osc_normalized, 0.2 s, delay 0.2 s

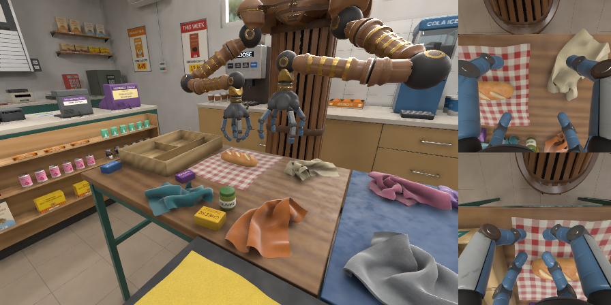R 373 -157 79, 0 0 -100, 71 71 0, 50, tips 0 -35 179, 34 0 179, 0 35 179, -34 0 179. L 421 102 147, 0 0 -100, -71 71 0, 155, tips 0 88 180, 86 0 179, 0 -87 179, -86 0 179. Base. Camera 1256 401 391, -77 -53 -36, -56 83 -2

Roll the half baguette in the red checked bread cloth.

[0.000, 0.000, 0.000, 0.000, 0.000, 0.000, 0.49, 0.000, 0.000, 0.000, 0.000, 0.000, 0.000, 0.000, 0.000, 0.000, 0.000, 0.000, 0.000, -0.014, -0.030, -0.019, 0.000, 0.000, 0.000, -0.39, 0.000, -0.019, -0.002, -0.011, 0.000, -0.003, 0.000, 0.017, -0.003, 0.017, 0.000, -0.003, 0.000, 0.000, 0.000]
